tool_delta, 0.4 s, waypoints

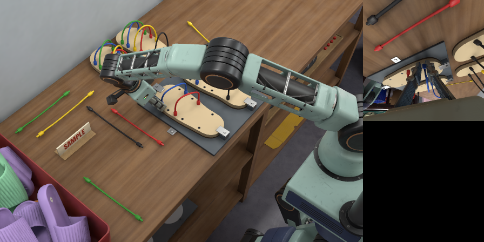R -69 1140 916, 38 88 29, -62 0 79, 16. Base. Camera 1191, 0 80 60, 100 0 0

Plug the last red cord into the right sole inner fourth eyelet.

R514505461484531527509 B500500500
